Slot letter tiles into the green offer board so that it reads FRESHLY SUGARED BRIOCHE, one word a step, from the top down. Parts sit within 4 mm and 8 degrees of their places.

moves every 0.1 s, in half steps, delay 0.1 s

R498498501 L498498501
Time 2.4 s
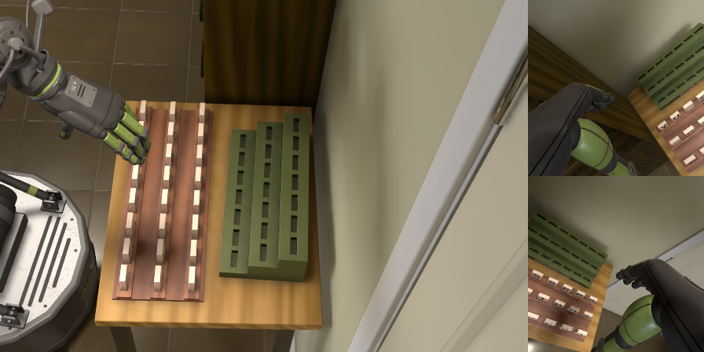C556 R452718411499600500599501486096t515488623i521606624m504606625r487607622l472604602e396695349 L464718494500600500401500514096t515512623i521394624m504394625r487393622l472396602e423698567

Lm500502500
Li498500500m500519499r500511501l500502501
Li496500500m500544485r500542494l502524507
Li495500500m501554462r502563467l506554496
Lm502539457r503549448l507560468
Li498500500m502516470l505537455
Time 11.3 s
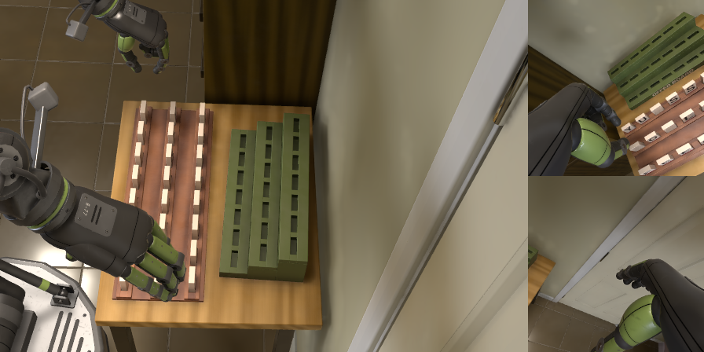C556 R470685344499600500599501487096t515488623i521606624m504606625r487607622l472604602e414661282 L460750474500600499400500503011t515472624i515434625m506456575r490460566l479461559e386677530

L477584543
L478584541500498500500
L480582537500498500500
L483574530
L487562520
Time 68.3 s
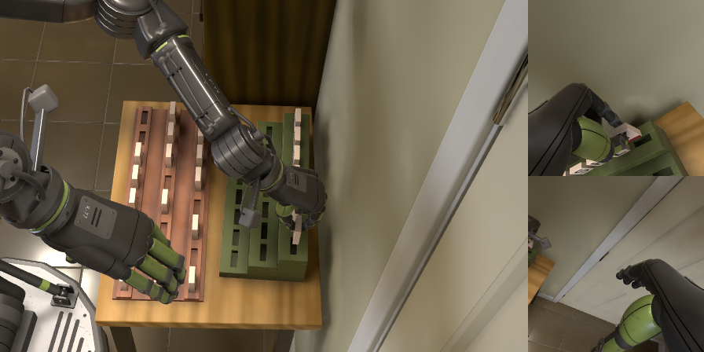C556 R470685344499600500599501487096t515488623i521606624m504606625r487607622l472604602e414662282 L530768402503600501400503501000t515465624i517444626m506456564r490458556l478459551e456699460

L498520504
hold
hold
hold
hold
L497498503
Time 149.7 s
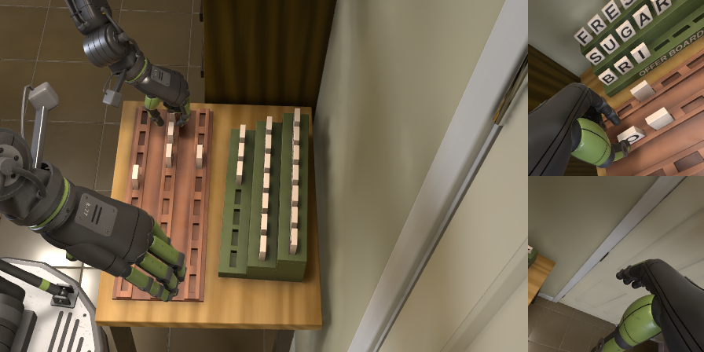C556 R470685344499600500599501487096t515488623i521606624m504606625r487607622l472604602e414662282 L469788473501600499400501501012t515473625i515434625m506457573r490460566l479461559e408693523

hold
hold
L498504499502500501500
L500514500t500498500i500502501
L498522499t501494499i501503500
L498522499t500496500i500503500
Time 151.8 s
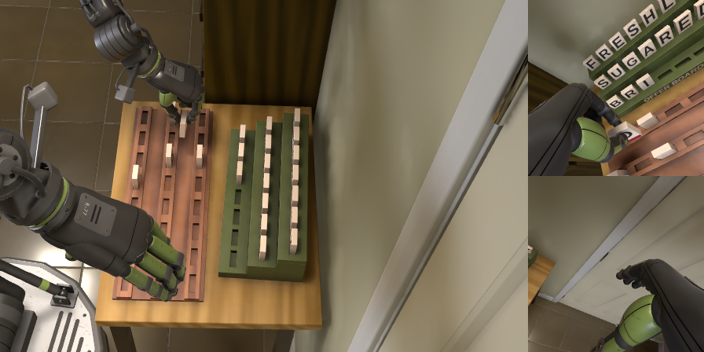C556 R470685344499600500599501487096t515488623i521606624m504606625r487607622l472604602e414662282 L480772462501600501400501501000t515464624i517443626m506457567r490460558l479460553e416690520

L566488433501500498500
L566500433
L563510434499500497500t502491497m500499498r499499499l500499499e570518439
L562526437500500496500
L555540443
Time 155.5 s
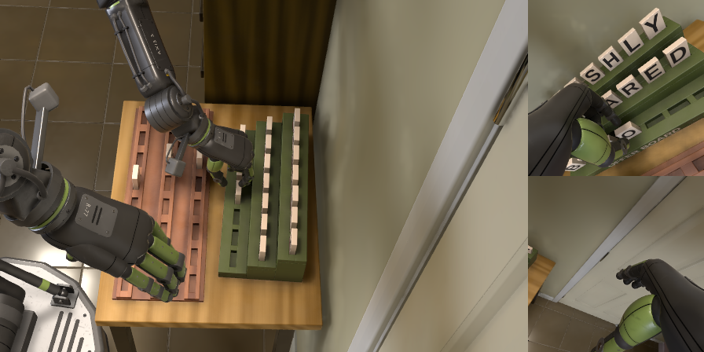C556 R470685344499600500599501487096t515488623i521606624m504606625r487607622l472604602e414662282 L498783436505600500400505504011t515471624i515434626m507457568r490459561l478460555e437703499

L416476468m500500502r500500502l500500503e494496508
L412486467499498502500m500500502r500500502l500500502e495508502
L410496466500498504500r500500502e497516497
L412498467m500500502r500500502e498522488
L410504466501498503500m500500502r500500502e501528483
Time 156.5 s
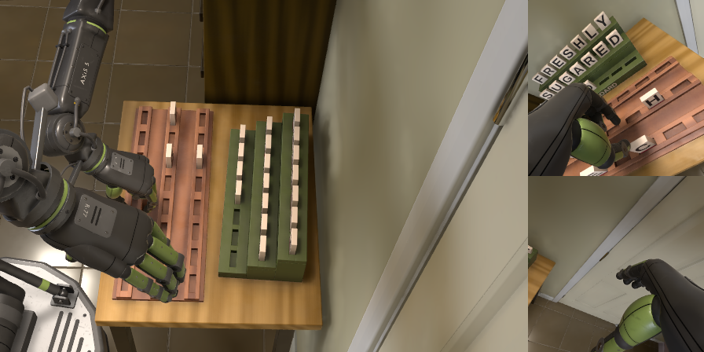C556 R470685344499600500599501487096t515488623i521606624m504606625r487607622l472604602e414662282 L455785419502600500400502501012t515472624i515433626m506457573r490459566l478461560e436714494

L486518496
hold
hold
L499500502
L500506500501498503500
L498514499i500501500
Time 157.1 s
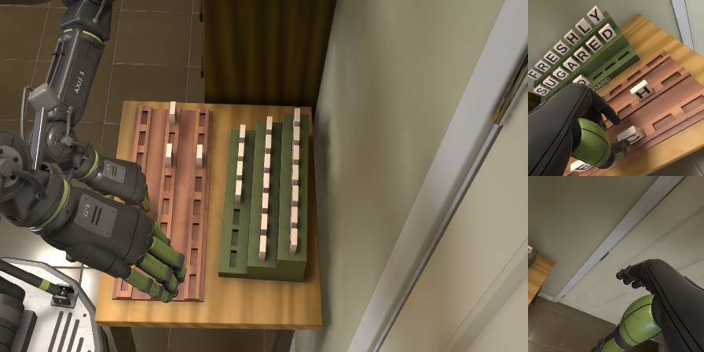C556 R470685344499600500599501487096t515488623i521606624m504606625r487607622l472604602e414662282 L454788419501600500400501501013t515472624i515433626m506457574r490459566l478461560e435716493

L498520499t500496500i501506499m500500499l500500499
L497524501i501506500m500500501l501500500
L499518502m500500501
L499512502t500497500i500504500
L498506499i500505500
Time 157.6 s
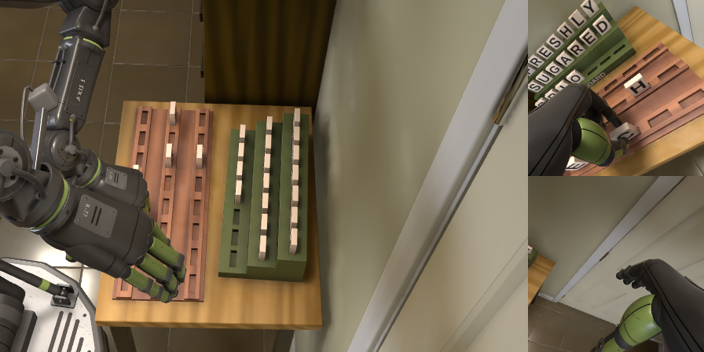C556 R470685344499600500599501487096t515488623i521606624m504606625r487607622l472604602e414662282 L454794419500600500400500500006t515469624i516439626m506457575r490459566l479461560e434719492

Lt499497500i500505500
Lt500497500i501505500
L499496502t500496500
L499484502t501497499i501504498m500500499
L502472501t501493498i501508497m500500497r500500498l500500498e510484502
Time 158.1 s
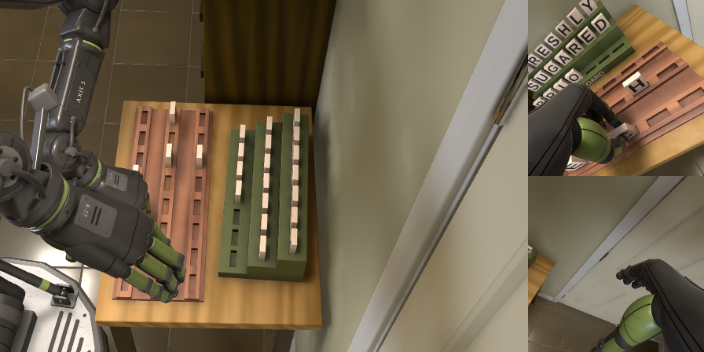C556 R470685344499600500599501487096t515488623i521606624m504606625r487607622l472604602e414662282 L453794419500600500400500500001t515466625i516443626m506457575r490459566l479461560e434719492

L521458502t501491497i502510496r500500497
L544450508m500500497l500500497
L571454511i501510497m500500497r500500497
L592468514501502498500t501491497m500500497r500500497l501500498e516460509
L603480518m500500497r500500497l501499498e515464504
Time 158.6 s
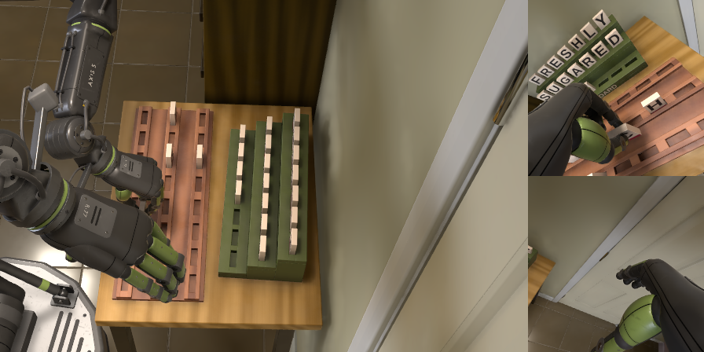C556 R470685344499600500599501487096t515488623i521606624m504606625r487607622l472604602e414662282 L466783420500600500400500501000t515465624i516445626m506456570r490460562l479460556e438709495

L606490517499502497500e516470498
L604498516499502497500m500500497r500500497l500500498
L601506517499502497500
L587514516m500500497r499499497l500500498
L569520512500500496500
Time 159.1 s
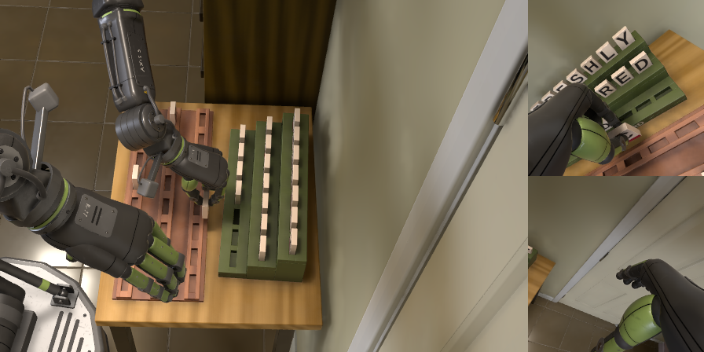C556 R470685344499600500599501487096t515488623i521606624m504606625r487607622l472604602e414662282 L495783425502600500400502502000t515466624i516445626m506456566r491460558l479460553e442705492

L544524508m500499498l500499498e512506477
L522524505501500498500e508506482
L508514501m500499498r500498499l500499499
hold
hold
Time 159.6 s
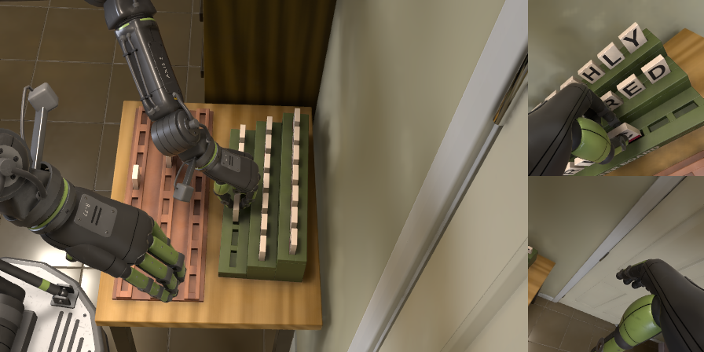C556 R470685344499600500599501487096t515488623i521606624m504606625r487607622l472604602e414661282 L504788426503600500400503502001t515466624i516445626m506455563r490457556l478459551e443707488

hold
L497500501500502500500
L498502499
L498506499498502499500
L498508499
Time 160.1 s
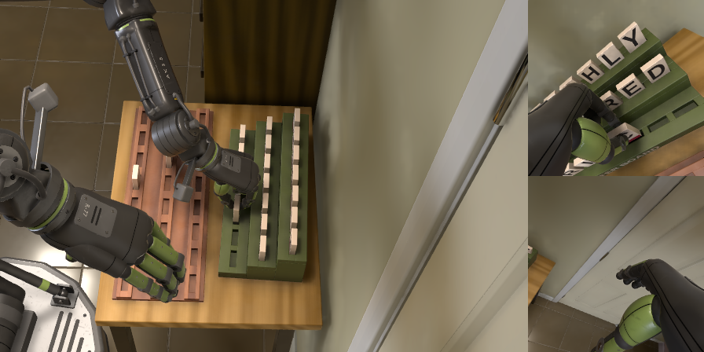C556 R470685344499600500599501487096t515488623i521606624m504606625r487607622l472604602e414662282 L504789426503600500400503504001t515466624i516445626m506455562r490457556l478458551e443707488

L497508501
L498508499
L498508499
L498510499
L498508499
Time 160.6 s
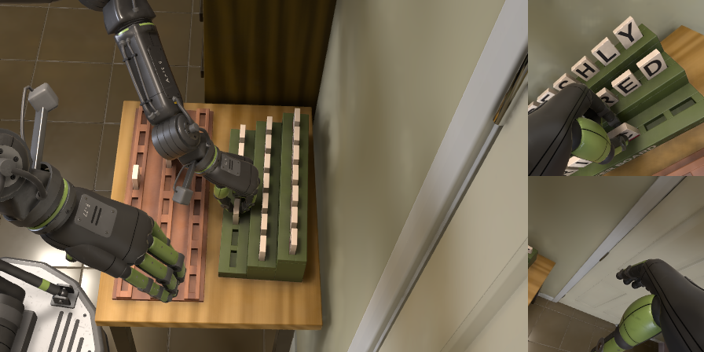C556 R470685344499600500599501487096t515488623i521606624m504606625r487607622l472604602e414662282 L504792426503600499400503504001t515466624i516445626m506455562r490457556l478458551e443709488

hold
hold
hold
Lt501496499i501504499
Lt500501500i500499500
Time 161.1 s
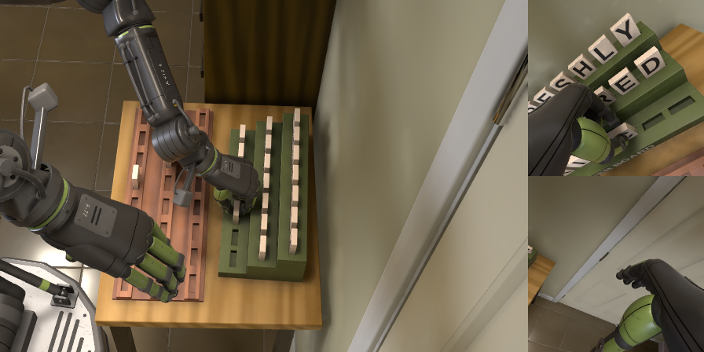C556 R470685344499600500599501487096t515488623i521606624m504606625r487607622l472604602e414661282 L504793426503600499400503504001t515466624i516444626m506455562r490457556l478458551e443709487

Lt500503500i500498500
Lt500504500i499497500
hold
Lt500501500i499495500m500500502r500501501l500501501
Lt500498500r500501502l500501502
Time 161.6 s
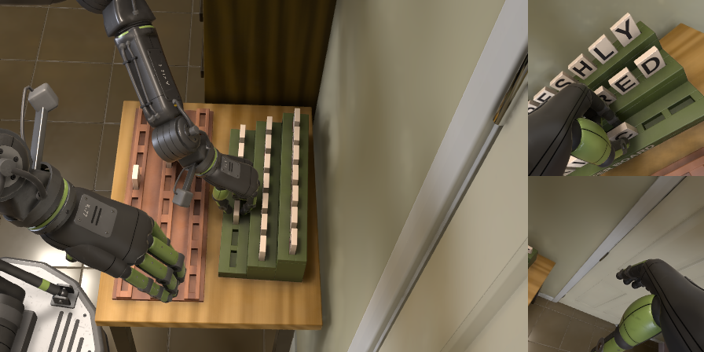C556 R470685344499600500599501487096t515488623i521606624m504606625r487607622l472604602e414662282 L504793426503600499400503504006t515470624i516442625m506455563r490458556l478459552e443709487

Li499495500
L499488502i499494500m500500502r500500502
L499474502t500501500i499493500l501500501
L489460495t500505500i499492500m500502504r500501504l501501503
L476450485i500496500m500500504r500501505l501501504
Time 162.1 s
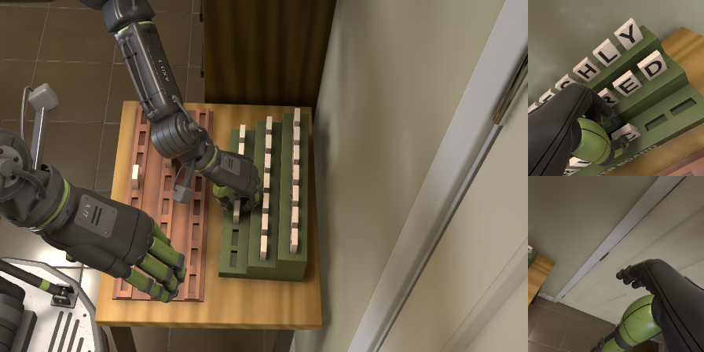C556 R470685344499600500599501487096t515488623i521606624m504606625r487607622l472604602e414662282 L503788426503600499400503504009t515469624i515434625m507455567r490459560l479460554e442707489

L456452475i500499500m500501506r500501505l500501504e506480507
L438464462501498503500i500501500m500500505r500501503l500501503
L428476456m500501504r500500502l500500502
L423486452501498503500r500500502
L420500453501498503500
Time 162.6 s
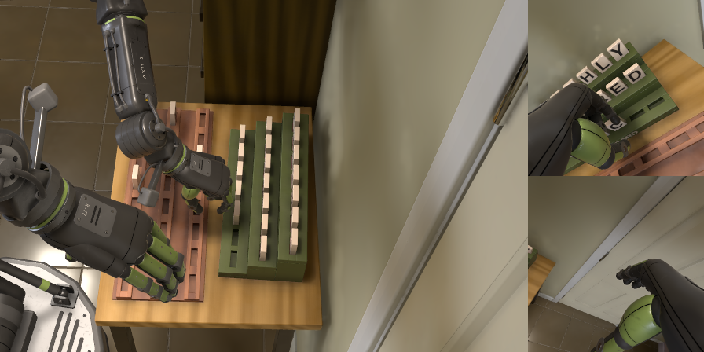C556 R470685344499600500599501487096t515488623i521606624m504606625r487607622l472604602e414662282 L486780416502600500400502503013t515473624i515433625m507457574r490460565l478461559e443707489

L422508453501498503500e505526467
L430516459501498503500e506526466
L444522467e503528468
L462528477e498526475
L479526489
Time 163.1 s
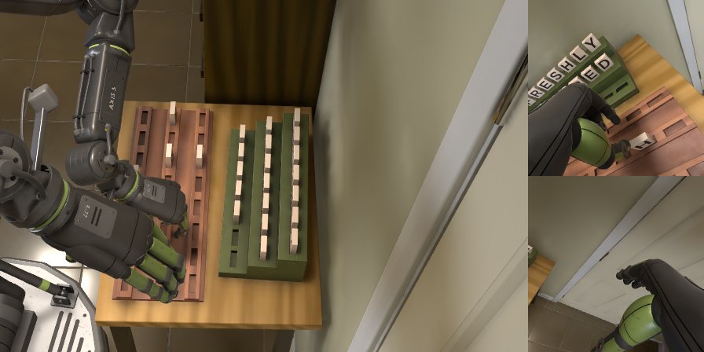C556 R470685344499600500599501487096t515488623i521606624m504606625r487607622l472604602e414662282 L470785406501600501400501501012t515473624i515433625m507457574r490460566l478461559e444714480

L489518495
hold
hold
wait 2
L499506502
L497516501497498501500
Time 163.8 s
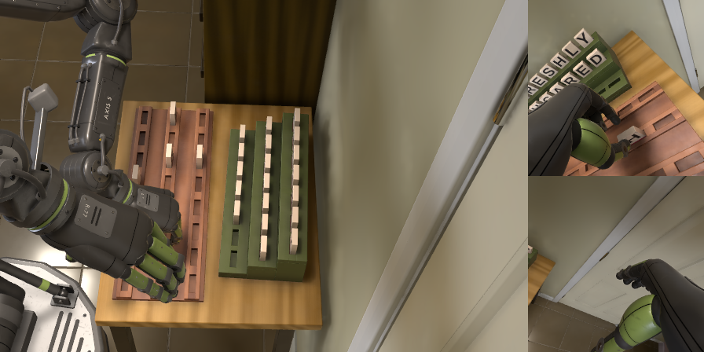C556 R470685344499600500599501487096t515488623i521606624m504606625r487607622l472604602e414662282 L469788405501600501400501501012t515473624i515433625m507457574r490460566l478461559e443716479

L497522501t500497499i501504499r500500499
L498522499t500497500i500504500r499500500
L498520499r499500500
L497512501t500498501i500502501r500500501
L499504502t499498500i500504500
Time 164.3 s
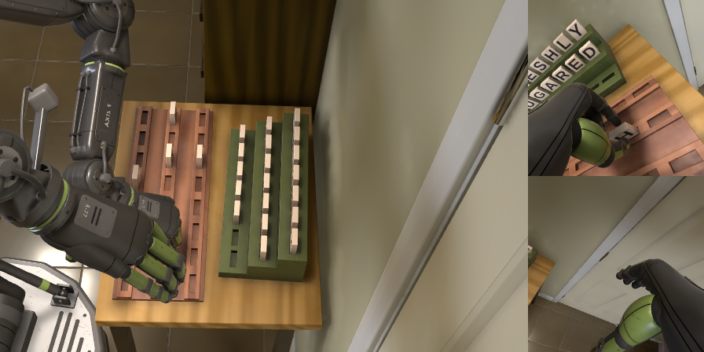C556 R470685344499600500599501487096t515488623i521606624m504606625r487607622l472604602e414662282 L469794405500600499400500500008t515470624i515437625m507457574r490460566l478461559e442719479

Lt499497500i500505500
Lt500496500i501505500
L497496501i500505500
L497486501t500497500i500505500
L502472501t501500500i500502500e510484502
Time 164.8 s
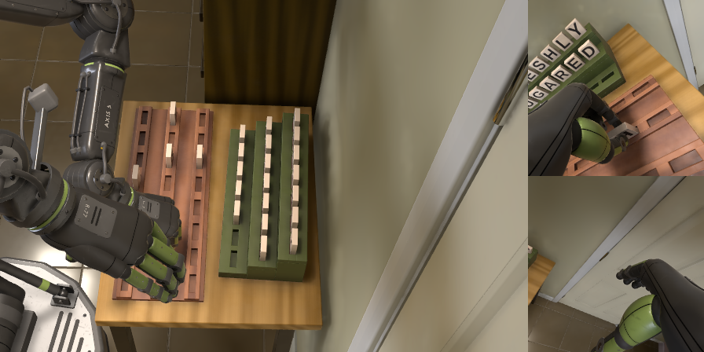C556 R470685344499600500599501487096t515488623i521606624m504606625r487607622l472604602e414662282 L469793405500600499400500500001t515466624i516443626m507457574r490460566l478461559e442719479

L517454505t501495499i501505498r500500499e514470508
L536444511t501491497i502509496m500500497r500500497l501500497e515462515
L563452521501502498500t501489496e512462518
L584468527t500489497i501509497m500500497r500500497e510464517
L596484530499502497500t500490497m500500497r500500497l501500498e509470510
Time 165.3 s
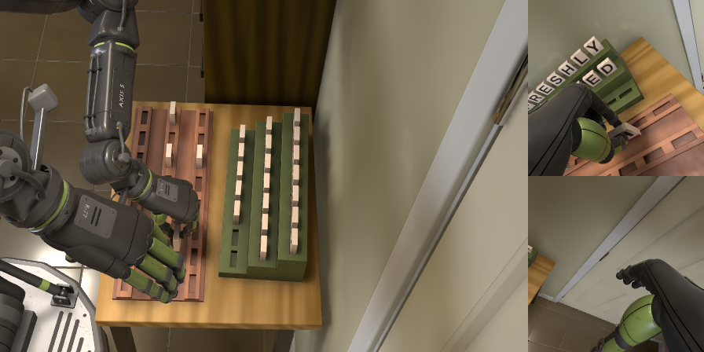C556 R470685344499600500599501487096t515488623i521606624m504606625r487607622l472604602e414662282 L482782409501600500400501501000t515465624i516444625m507457571r490460563l479461556e445709483

L594498530499502497500m500500497r500500497l501500498
L580512526499502497500i502511496m500500497r500500497l500500498
L564520519499502497500
L538526512m500500497r500499497l500500498
L519526506
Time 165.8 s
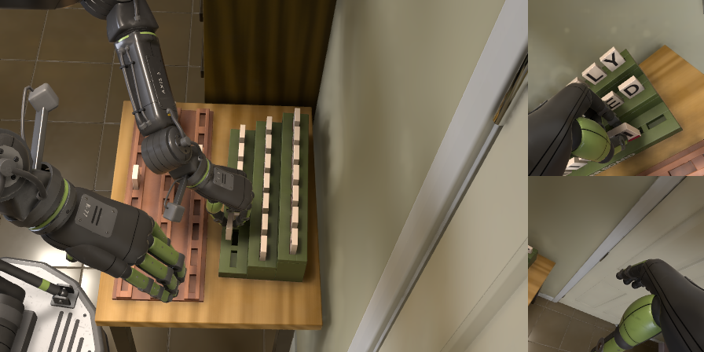C556 R470685344499600500599501487096t515488623i521606624m504606625r487607622l472604602e414662282 L502786415502600499400502503000t515464624i516444625m507457567r490460559l479461553e446708482

L505516504m500500497r500499498l500499498
L499504502
Lt502491498m500499498r499499498l500499499
hold
hold
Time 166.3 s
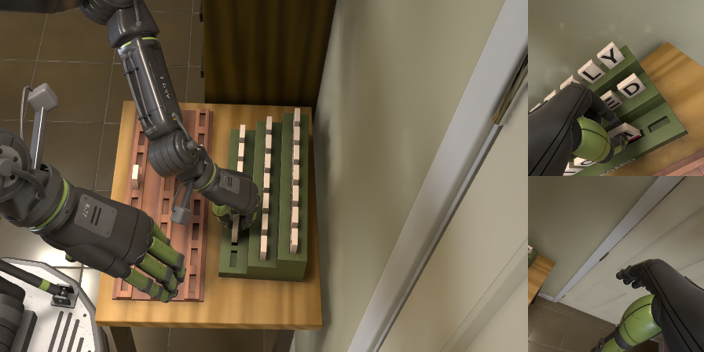C556 R470685344499600500599501487096t515488623i521606624m504606625r487607622l472604602e414662282 L503788415503600499400503503000t515465624i516444625m507456563r490458556l478459551e446710481

L498500499499494497500t501490497i501509497m500499499r500498499l500499500
L497502497498490495500
L497506497499492497500
L498510499e502504490
L499510502e503500493
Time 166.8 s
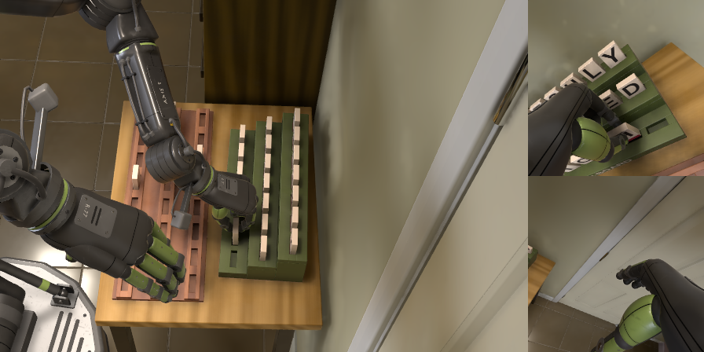C556 R470685344499600500599501487096t515488623i521606624m504606625r487607622l472604602e414662282 L503790414504600499400504497000t515465624i516444625m507455562r490457556l478458551e446711479

L499508502
L497510501
L496514500
L496512498
hold
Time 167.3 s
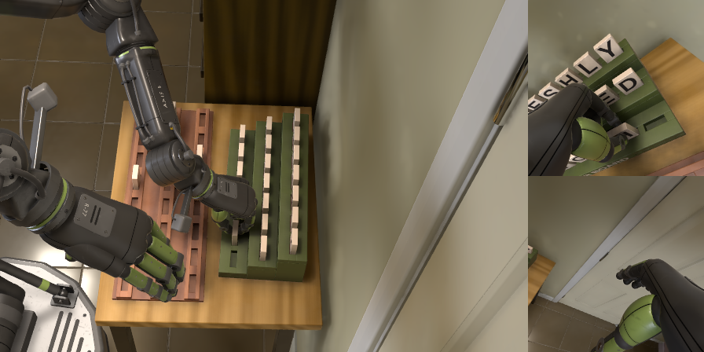C556 R470685344499600500599501487096t515488623i521606624m504606625r487607622l472604602e414662282 L503793415504600499400504497000t514464624i516444626m507455562r490457556l478458551e446712479

hold
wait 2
Lt501496499i501505499
Lt500501500i500499500
Lt500503500i500498500
Lt500504500i499496500
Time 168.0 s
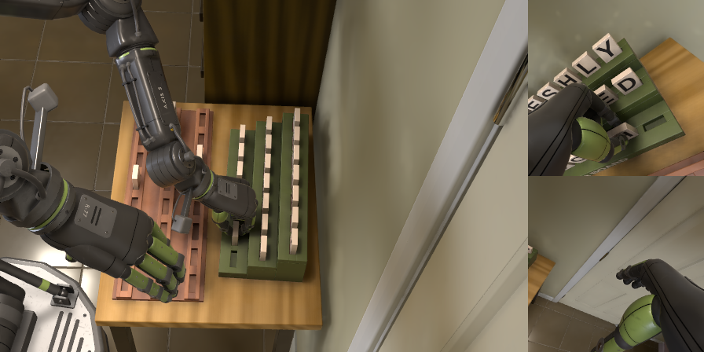C556 R470685344499600500599501487096t515488623i521606624m504606625r487607622l472604602e414662282 L503793415504600499400504497003t514466624i516442626m507455562r490457556l478458551e446712479

hold
Lt500501500
L500498500
Lt500499500i500497500
L498488499
L497474501
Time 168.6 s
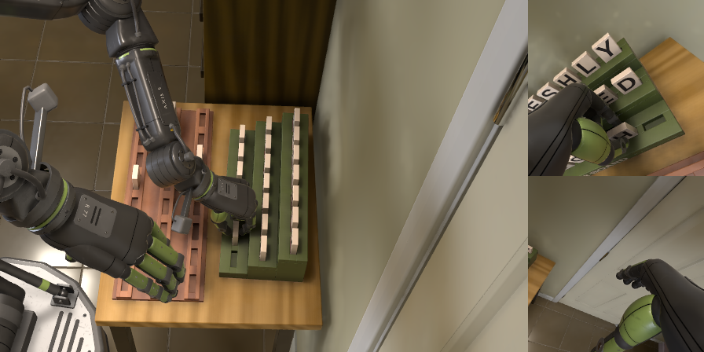C556 R470685344499600500599501487096t515488623i521606624m504606625r487607622l472604602e414662282 L503793415504600499400504497005t514468624i516441625m507455562r490457556l478458551e446712479

L485460509t500505500i499493500m500500502r500501502l500500502
L468450519i499495500m500501507r500502506l500500503
L447454532m500503507r500502504l500501503e487472551
L428466545501502503500m499500505r500503504l501502505
L417478551m499499504r500502504l501502504
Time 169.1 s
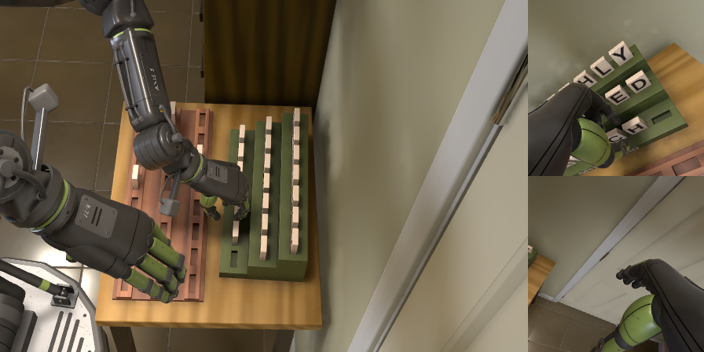C556 R470685344499600500599501487096t515488623i521606624m504606625r487607622l472604602e414662282 L495782420505600499400504498012t514472624i515433626m507457569r490459560l478459554e442706491

L414486552501502503500t501500500l501501503
L412494553501502503500l500500502e457488560
L412500553501502503500m500500502r500499502e454486556
L414504552501502503500e451490553
L414510552501502503500e448492550
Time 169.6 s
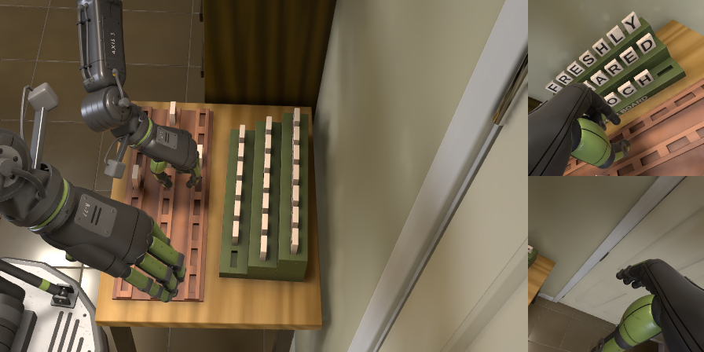C556 R470685344499600500599501487096t515488623i521606624m504606625r487607622l472604602e414662282 L471780435503600500400503500013t515473624i515433626m506456573r490460565l478460559e429703507

L423516547501502503500m500501501
L438520539501502503500
L454524526
L471524516
L485518509
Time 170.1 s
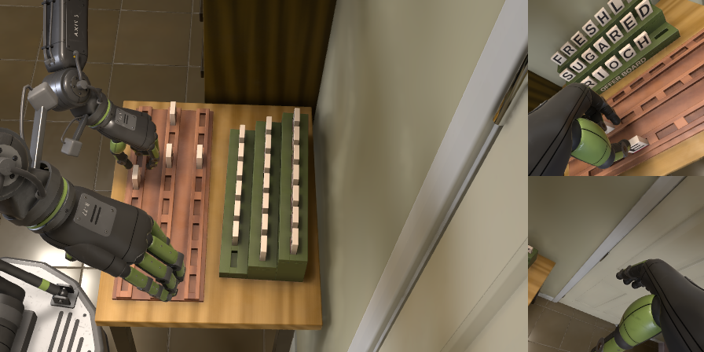C556 R470685344499600500599501487096t515488623i521606624m504606625r487607622l472604602e414662282 L455786445501600500400501501013t515473624i515433626m506457574r490460566l478460559e419703515

L495508502
hold
hold
L498498499
L498506499
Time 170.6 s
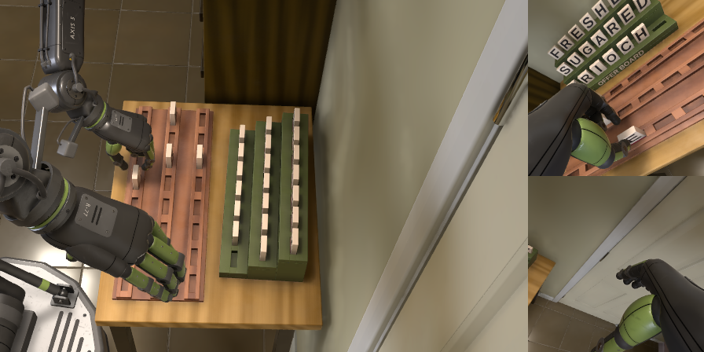C556 R470685344499600500599501487096t515488623i521606624m504606625r487607622l472604602e414662282 L454788446501600500400501501013t515473624i515433626m506457574r490460566l478460559e419704515

L498514499i500502500
L498520499t500495499i501506499m500500499r500500499l501500500
L498524499t500496500i501505500m500500501r500500501l501501501
L498520499t500496500i500505500r500500501
L498512499i500504500
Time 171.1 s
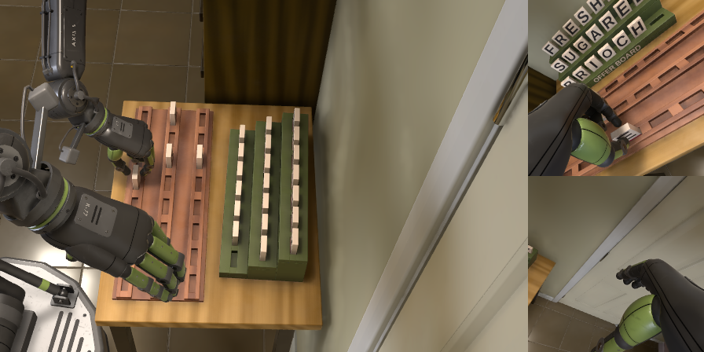C556 R470685344499600500599501487096t515488623i521606624m504606625r487607622l472604602e414662282 L454793446501600500400501501006t515469624i516438626m506457574r490460566l479461560e420707513

Lt500497500i500505500
Lt500497500i501505500
L498498499t500496500i501505500
Lt500499500i500501500
L498486499t500497499i500505498m500500499r500500499l500500499
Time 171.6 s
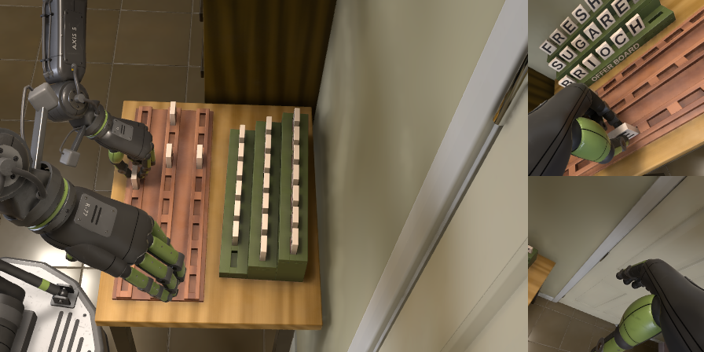C556 R470685344499600500599501487096t515488623i521606624m504606625r487607622l472604602e414662282 L454794446501600500400501501001t515466624i516443626m506457575r490460566l479461560e420707513

L501472498t500493498i501509497m500500497r500500497l500500498
L517456486t501491497i502510496l501500497e516480498
L535446469t501490497i502510497m500500497r500500497
L554448451m500500497r500500497l501500497
L568454438t501490497m500500497r500500497
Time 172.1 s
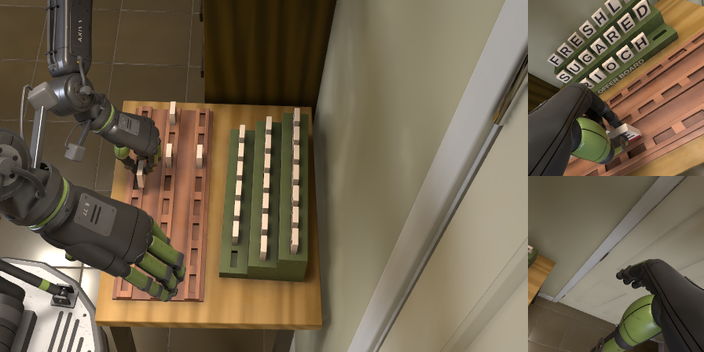C556 R470685344499600500599501487096t515488623i521606624m504606625r487607622l472604602e414662282 L461783440501600500400501501000t515466624i517445626m506457571r490460562l479461556e425704510

L577460433m500500497r500500497l500500498
L577466433m500500497r500500497l500500498e562494442
L578472431e560492437
L580474430499502497500m500500497r500499498l500499498e553498433
L580480430e547500431
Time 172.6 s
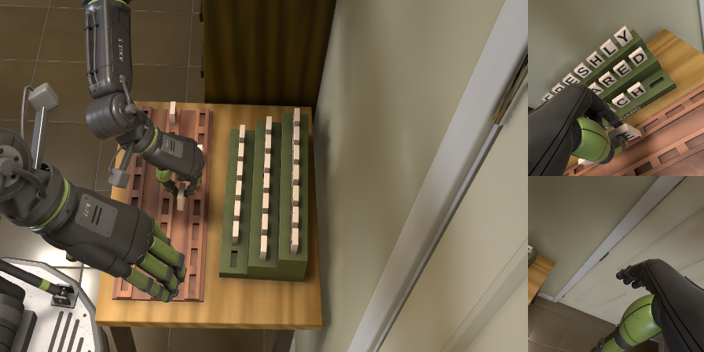C556 R470685344499600500599501487096t515488623i521606624m504606625r487607622l472604602e414662282 L483775421501600500400501502000t515465624i517445626m506457566r490460558l479461553e441703494

L579490432499502497500e544500428
L579504434500502496500t502490497m500499498r499499499l500499499
L569524440
L545546461
L521560481499500497500m500499499r500499499l500499499
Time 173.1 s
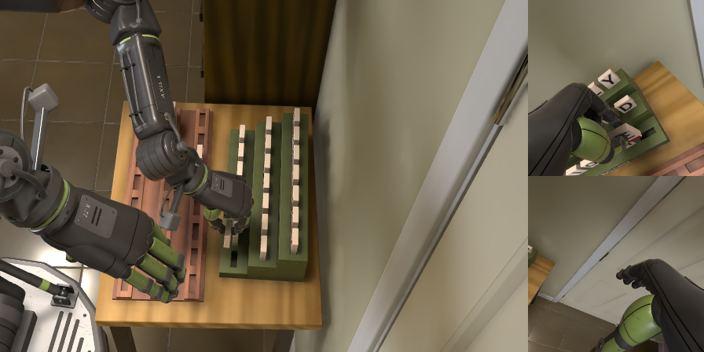C556 R470685344499600500599501487096t515488623i521606624m504606625r487607622l472604602e414662282 L502779404502600500400502503000t515465624i517445626m506455563r490459557l478459552e450707475

L503556497e494528478
L497540503e495520487
L498520504r500498499e499508493
L497506501e499504497
hold
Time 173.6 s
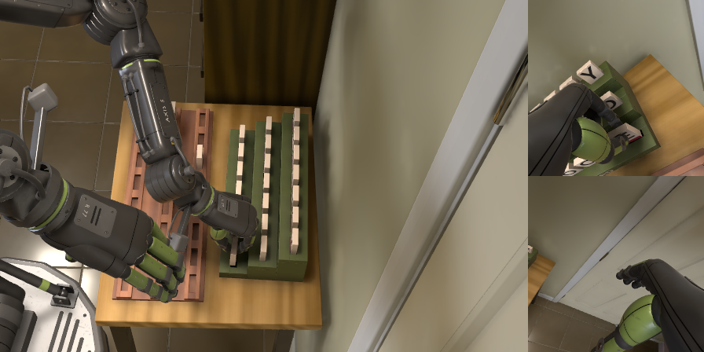C556 R470685344499600500599501487096t515488623i521606624m504606625r487607622l472604602e414662282 L503788403503600500400503503001t515465624i517445626m506455563r490457556l478458551e449711471

hold
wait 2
L497500501501498498500
L498502504499494497500
L498504504499492497500
L499506502
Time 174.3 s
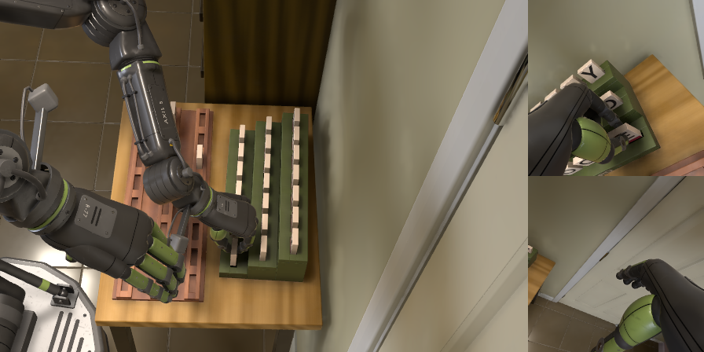C556 R470685344499600500599501487096t515488623i521606624m504606625r487607622l472604602e414662282 L503789404505600499400505499001t515465624i517445626m506455563r490457556l478458551e448712471

L498510499
L497510501
L497510501
L499508502
L499506502
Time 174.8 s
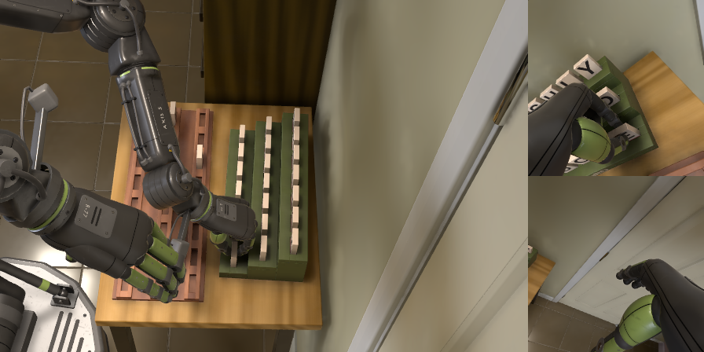C556 R470685344499600500599501487096t515488623i521606624m504606625r487607622l472604602e414662282 L503792404505600500400505499001t515465624i517445626m506455563r490457556l478458551e448714470

hold
L497500501
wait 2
Lt501494499i500506498
Lt500499500i500501500
Lt500502500i500498500
Lt500504500i500496500
hold
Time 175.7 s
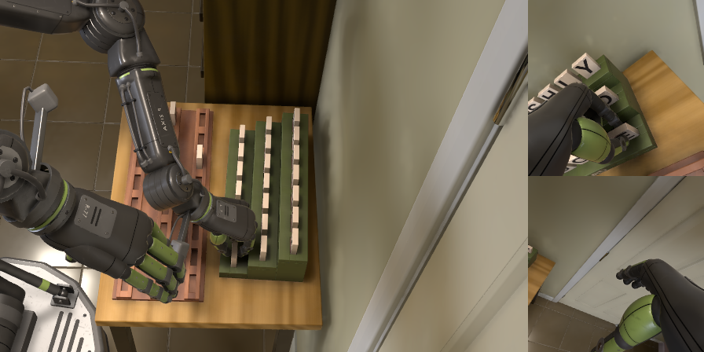C556 R470685344499600500599501487096t515488623i521606624m504606625r487607622l472604602e414662282 L503793404505600500400505499004t515468624i517442626m506455563r490457556l478458551e448715470

Lt500502500i500498500
Lt500498500i499495500m500500502r500501501l500501501
hold
L499492502i499494500
L499478502
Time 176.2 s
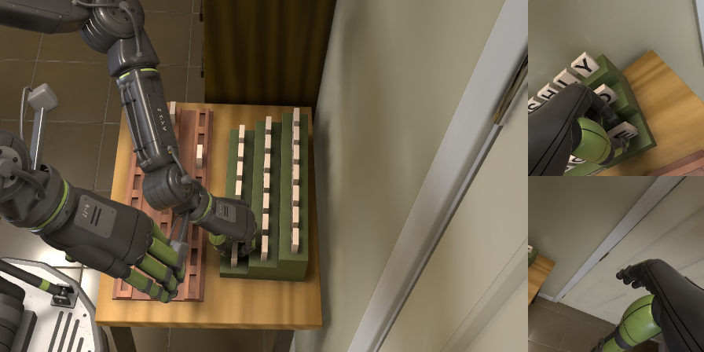C556 R470685344499600500599501487096t515488623i521606624m504606625r487607622l472604602e414662282 L503792404505600500400505499005t515467624i516439625m506455565r490458557l478459552e448714470

L498458504t500505500i499491500m500500502r500501503l501501502
L499438506i500496500m500503505r500501504l501502503e512466518
L504420511t500510500i500493500m500502505l501501505e513452525
L511408520500502500500t500512500i500492500m500499504r500502504
L517402531499502502500m500499504r500502504l501501503
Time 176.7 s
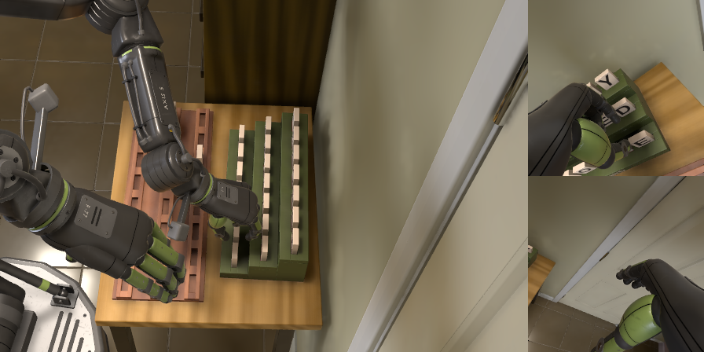C556 R470685344499600500599501487096t515488623i521606624m504606625r487607622l472604602e414662282 L504775406505600500400505499020t515477624i515428625m506456570r490459561l479461557e450705476

L522404540500502504500m500500504l500500502
L527406544501504503500r500500502l500500502e499444539
L531412550501506503500e494446539
L532420553r500499501e491454537
L530436552500504504500r500499501e493462527
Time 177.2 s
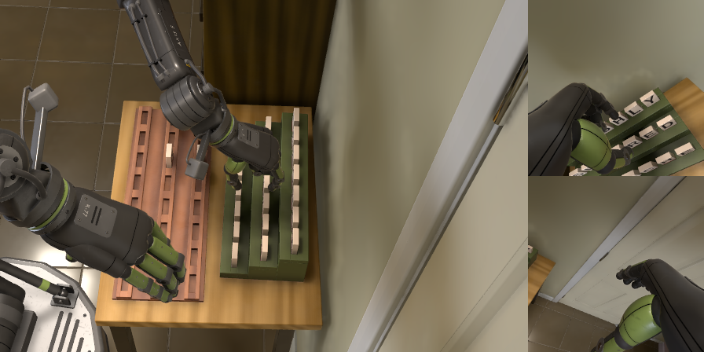C556 R470685344499600500599501487096t515488623i521606624m504606625r487607622l472604602e414661282 L512751419503600500400503503027t515483624i515424625m506456574r490460565l479461559e448691488

L525460543
L519488532
L511506520
L503506508500502500500
hold
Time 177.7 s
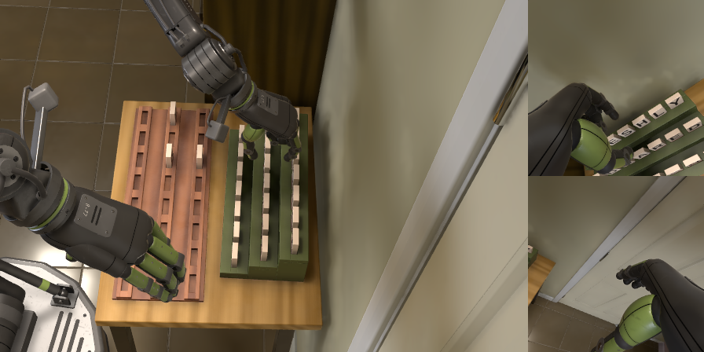C556 R470685344499600500599501487096t515488623i521606624m504606625r487607622l472604602e414662282 L517747426501600500400501505027t515483624i515424625m506456574r490460566l479461559e447688491

hold
hold
hold
hold
hold
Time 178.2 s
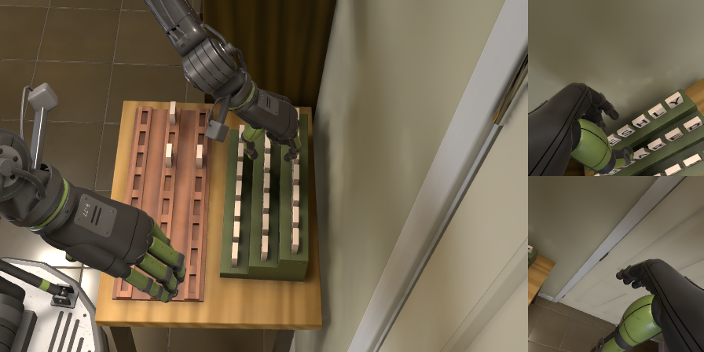C556 R470685344499600500599501487096t515488623i521606624m504606625r487607622l472604602e414662282 L517747426501600500400501505027t515483624i515424625m506456574r490460566l479461559e447688491

hold
hold
hold
hold
hold
